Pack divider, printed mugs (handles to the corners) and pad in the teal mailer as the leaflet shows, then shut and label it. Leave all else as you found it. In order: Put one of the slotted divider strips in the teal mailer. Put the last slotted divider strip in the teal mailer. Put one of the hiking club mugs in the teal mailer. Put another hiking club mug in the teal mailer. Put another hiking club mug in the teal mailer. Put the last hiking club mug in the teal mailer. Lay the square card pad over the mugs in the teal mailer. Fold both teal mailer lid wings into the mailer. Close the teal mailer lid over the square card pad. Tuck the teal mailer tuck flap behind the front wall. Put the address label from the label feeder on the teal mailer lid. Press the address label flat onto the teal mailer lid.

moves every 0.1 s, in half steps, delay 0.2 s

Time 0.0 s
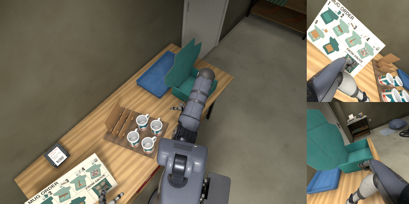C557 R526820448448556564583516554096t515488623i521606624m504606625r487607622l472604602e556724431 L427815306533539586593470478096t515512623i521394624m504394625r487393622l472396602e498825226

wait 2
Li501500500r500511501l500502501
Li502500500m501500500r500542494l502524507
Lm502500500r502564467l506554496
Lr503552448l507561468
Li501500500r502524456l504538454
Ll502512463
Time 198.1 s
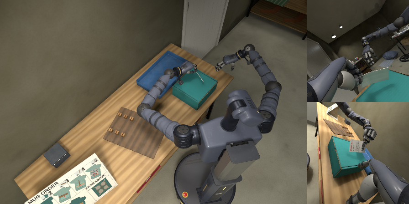C557 R615818524483599499402483494096t515488622i524604625m506606625r490540566l479539560e677794460 L558805512559574532435567464000t515460624i524449625m506450625r490457556l478458551e468798426

hold
hold
hold
hold
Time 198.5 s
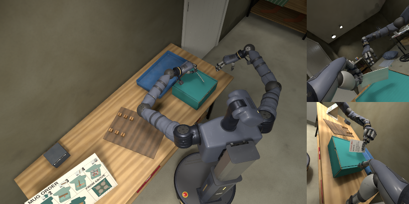C557 R616818524483599499402483494096t515488622i524604625m506606625r490540566l479539560e677794460 L558805512559574532435567464000t515460624i524449625m506450625r490457556l478458551e468798426

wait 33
Rt500501501
Rt509501501i500505498m500502500
Rt540530501i501514494m500512498r500498508l500499503
Rt559561486i502529483m499526493r498516541l498502521
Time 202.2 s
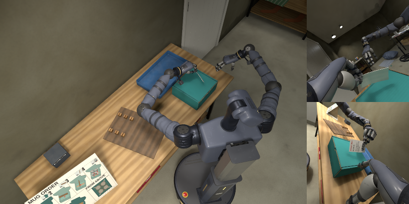C557 R615818524483599499402483494096t515488623i524604625m506606625r490540566l479539560e677794460 L558805512559574532435567464000t515460624i524449625m506450625r490457556l478458551e468798426

Rt548586465i503534475m498536484r493563553l491528542
Rt507588453i502523481m498530483r493596527l483573530
Rt485560464i501512488m499520485r495590490l483577506
Rt479532480m500510490
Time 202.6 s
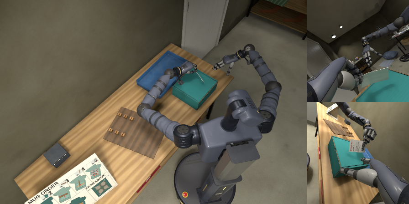C557 R615818524483599499402483494064t578557603i526635607m505638615r486574619l477552594e677794460 L558805512559574532435567464000t515460624i524449625m506450625r490457556l478458551e468798426

Rt491510493m500505495r500515489
Rt493504499i500503496r500504496l499506494
Ri500503496l499504496 L500512500
Rt497501500r500502497 L501530502
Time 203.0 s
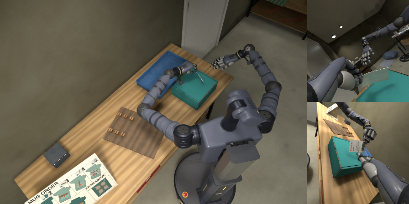C557 R615818524483599499402483494029t559602574i526641601m505653602r483644599l461619589e677794460 L558805512559574532435567464000t515460624i524449625m506450625r490457556l478458551e468798426

Rr500501499l500502498 L495538497
L486536488502502499500
R487514481 L477530480
R469534457 L474528477500500500500
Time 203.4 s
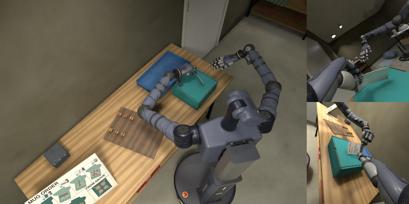C557 R616818524483599499402483494028t556604574i526641601m505653602r483646597l460622585e677794460 L557811512559574532435567464000t515460624i524449625m506450625r490457556l478458551e469801425

R458548442501500502500 L474530479
R456548441 L476534485
R457548440 L478538490
R458548442 L478540497e497518484
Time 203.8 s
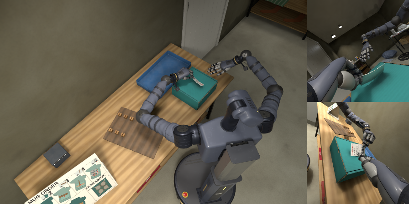C557 R610824516483599499402483494028t556604574i526641601m505653602r483645597l460623585e681798456 L552817508559574532435567465000t515460624i524449625m506450625r490457556l478458551e466806420

R458548448 L487530498
R459544457 L496512499
R467538469 L500502500
R474532479 Lt499486495i497508496m499509495
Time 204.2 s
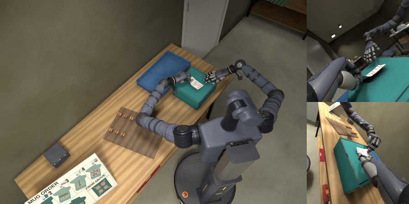C557 R600836503483598499402483494028t556604574i526641601m505653602r483645597l460623585e684805451 L548824507559574532435567465000t515460624i524449625m506450625r490457556l478458551e465810416

R483526487
R489522491
R494514496i501502497
Ri501502497
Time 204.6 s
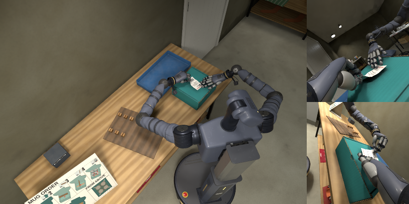C557 R595842499482598499402482494028t556604574i526641600m505653602r483645597l460623585e683809450 L548825507559574532435567465000t514460624i523449625m505450625r490457556l478458551e465810416

Ri501502497
R500504500i501503496
Lt500487495i499507497
Ri501503495 Lt500494498i500503499m500504498
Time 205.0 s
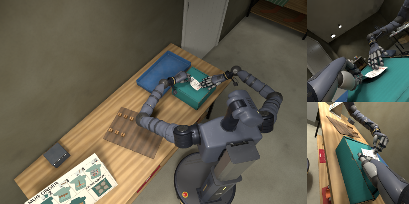C557 R594843499481598499402481494029t556604574i526641600m504654601r483645597l460623585e683810450 L548825507559574532435567465000t514460624i522449625m505450625r490457556l478458551e465810416

Rm500498502 Lt500501500i500499500m500499500
Ri502503495 Lt500502500i500498500m500498500
Ri502503495 Lt500503500i500497500m500497500
Ri501503494m500498503 Lt500504500i500496500m500496500
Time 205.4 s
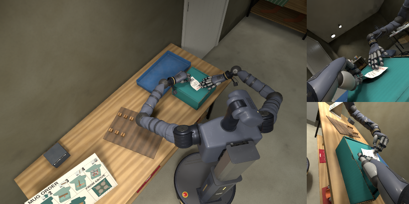C557 R594843499481598499402481494029t556604574i526642599m504654601r483645597l460623585e683810450 L548825507559574532435567465000t514461624i523449625m505450625r490457556l478458551e465810416

Ri500502496 Lt500510500i500489500m500488500r500502502l500501501
Ri499502498m500497504 Lt501511500m501489500r500502506l501502505
Rm500497503 Lt501511500i501492500r500500505l500501504
Lt501507500i501496501r500501503l501502504
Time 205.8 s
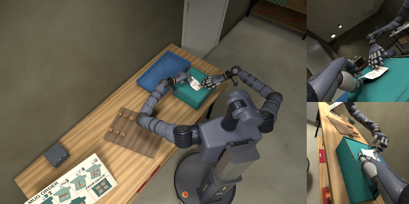C557 R594843499481598499402481494030t556604574i527643598m504655601r483645597l460623585e683810450 L548825507559574532435567465012t514468624i523441625m505441625r490459557l478459551e465810416

Ri500501498m500497503 Lt500504500r500500502l501502503
Rm500496504 L487500504r500500502l501501503
L471500509r500500502
Ri500502498m500496505 L458496512t498500500r500500502l500500502
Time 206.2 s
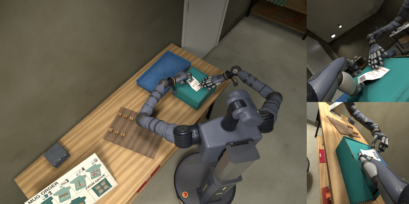C557 R594843499481598499402481494030t556604574i527644597m504654600r483645597l460623585e683810450 L548825507559574532435567465026t516476624i524435626m506436625r490459562l479461557e465810416

Ri500501499 L454492509t498499501r500500502
Ri501502498m500496505 L456478489t499495501r500500502l500500501
Ri500501498 L454462469t500495500
Rm500496505 L450446451e453464452
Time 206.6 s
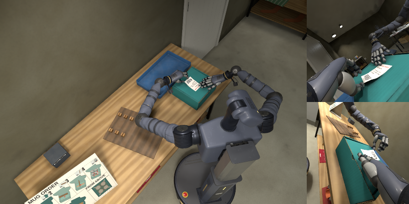C557 R594843499481598499402481494030t556604574i527644596m504654601r483645597l460623585e683810450 L540823508559574532435567465026t515476625i524435626m506436625r490459565l479462559e465810415

Re501492504 L448440443e453458446
Ri500501498 L447438441
Rm501497503 L450440443
Ri501501498m501497503 L465458459
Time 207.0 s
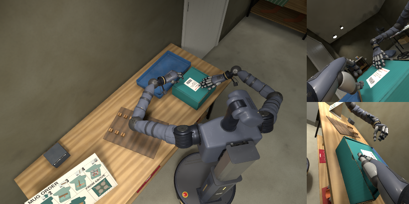C557 R594843499481598499402481494029t556604574i526643598m504654602r483645597l460623585e683809450 L529812498559574533435567465021t515471624i524435626m506436625r490459565l479461559e456804406

Ri501503497 L486482482
Rm501496504
Ri500500499
Ri500499500m501495505 L501500502
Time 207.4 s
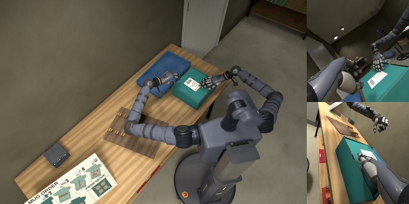C557 R594843499481598499402481494030t556604574i527643598m504654601r483645597l460623585e683809450 L523805491559574532435567465021t515471624i524435626m506436625r490459565l479461559e450799397

hold
R497504499i500501499
R486506496
R475508494m500495505
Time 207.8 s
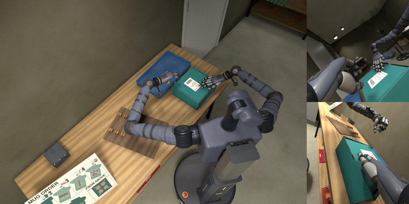C557 R594843499481598499402481494029t556604574i527643597m504653602r483645597l460623585e683809450 L523805491559574532435567465021t515471624i524435626m506436625r490459565l479461559e450799397

R468510498m500495505
R468512504m500495506
R471512514
R473514519r500497503
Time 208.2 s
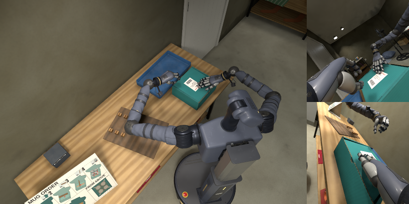C557 R589843498480598499402480494030t556604574i527644597m505653601r483645597l460623585e681810451 L523805491559574532435567465021t515471624i524435626m506436625r490459565l479461559e450799397

R471514522
R475512519m497493508r499497502
R485512513r499500499
Rm496493508r498500499
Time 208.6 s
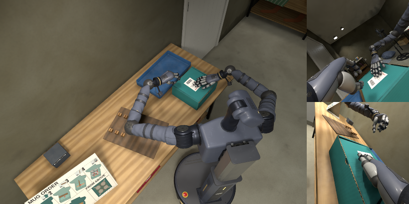C557 R584844501479598499402479493030t556604574i527644596m507655600r483645598l460623585e675811454 L523804491559574532435567465021t515471624i524435626m506436625r490459565l479461559e450799397

R499512503m495492509r498499501
Rr499500500
R496512506m494492509r499500500
R486512515499502490500i500499501m494491509
R476514523m494490510
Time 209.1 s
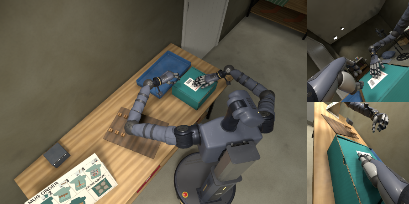C557 R582844503479598500403479493031t556604574i527644596m507655600r482645596l460623585e673811455 L523804491559574532435567465021t515471624i524435626m506436625r490459565l479461559e450799397

R471516526498504488500r500500501
R471516528i499499502
R471518528498502486500m494489511r500499502
R473520528498502486500m494488512r500498502
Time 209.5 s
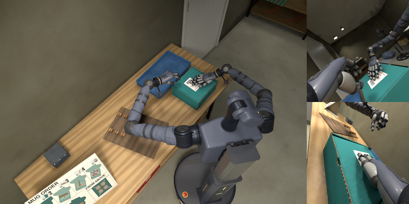C557 R578844506479598500402479493031t556604574i527644596m505655599r481646596l460623585e668811458 L523804491559574532435567465021t515471624i524435626m506436625r490459565l479461559e450799397

R471522528498504486500i499496504r500497503
R475522525i498495505r500497503
R485522518i498496503m494488513
Ri498498501m494488513r500498503
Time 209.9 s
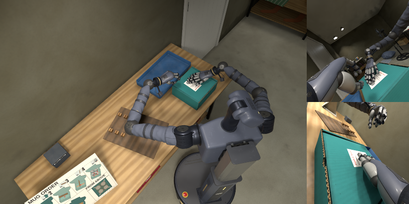C557 R572844511480598499402480493031t556604574i527644596m505656599r482646596l460623585e660810462 L523804490559574532435567465021t515471624i524435626m506436625r490459565l479461559e450799397

Rm495487513
R499524504497504484500i498497503m495487513
R499524504i499498502
Rm495486514r499497503
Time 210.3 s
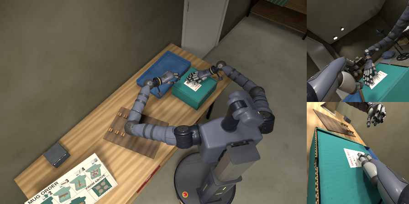C557 R570843513479598500402480493030t556604574i527643596m504655600r483645597l460623585e658810463 L523804490559574532435567465021t515471624i524435626m506436625r490459565l479461559e450799397

R499522504i499498502
R499510504i499499502m495485514r499498502
R502494506m495485514
R509474508i499499502r498499501
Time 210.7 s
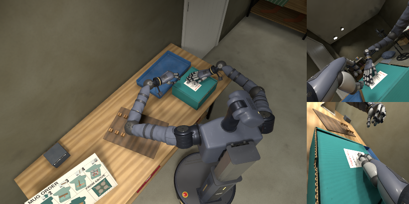C557 R570843513480598500402480493030t556604574i527643596m504654601r483645598l460623585e658810463 L523804490559574532435567465021t515471624i524435626m506436625r490459565l479461559e450799397

R521454508i501501500r499500499
R540438506i501501499m498490509r500501499
R552432504m502502499
R560442504m504508493r501501499
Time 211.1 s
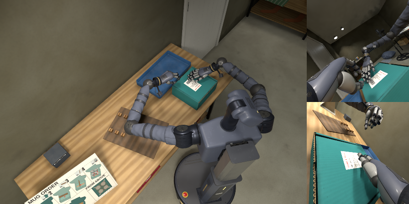C557 R573836514485599499401485494023t556604574i526643598m500641613r481643599l460623585e658806464 L523805491559574532435567465021t515471624i524435626m506436625r490459565l479461559e450799397

R567454506m504510491
R574464507m503508492e545476490
R573468506m501506494e544478488
R562476503e536484488
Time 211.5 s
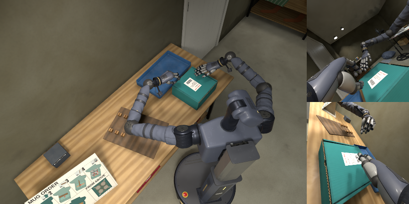C557 R587824515486599499401486495027t556604574i527643597m504649607r482645598l460623585e666801463 L523805491559574532435567465021t515471624i524435626m506436625r490459565l479461559e450799397

R545484502m500502498
R521492501
hold
hold
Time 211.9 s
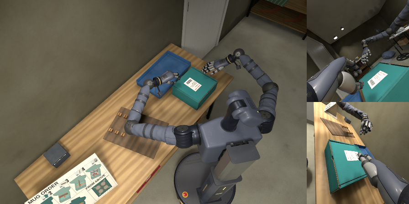C557 R599820515486599499401486495029t556604574i527643597m504653602r482645597l460623585e674797461 L523805491559574532435567465021t515471624i524435626m506436625r490459565l479461559e450799397

R500500500
hold
hold
hold
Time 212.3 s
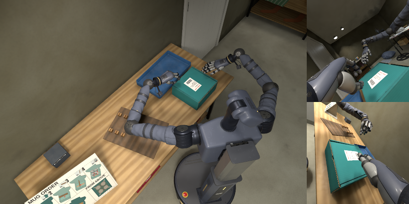C557 R598820515486599499401486495029t556604574i527643597m504654602r482645597l460623585e674797461 L523805491559574532435567465021t515471624i524435626m506436625r490459565l479461559e450799397

hold
hold
hold
hold
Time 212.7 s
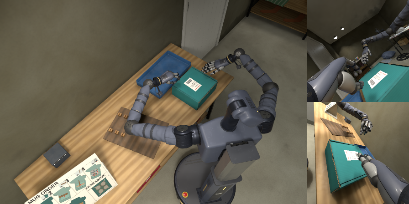C557 R599820515486599499401486495029t556604574i527643597m504654602r482645597l460623585e674797461 L523805491559574532435567465021t515471624i524435626m506436625r490459565l479461559e450799397

hold
hold
hold
hold
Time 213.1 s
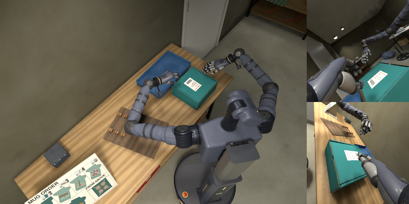C557 R599820515486599499401486495029t556604574i527643597m504654602r482645597l460623585e674797461 L523805491559574532435567465021t515471624i524435626m506436625r490459565l479461559e450799397

done
